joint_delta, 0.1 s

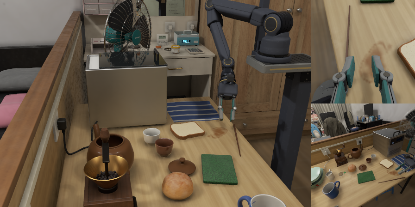R joints 64 80 29 145 -30 -17 80, 313 87 58, 22 68 -70, 96 -27 4, 29. Camera 761 1134 582, -15 -91 -39, -99 16 0

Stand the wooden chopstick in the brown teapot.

R486520447507431463555500
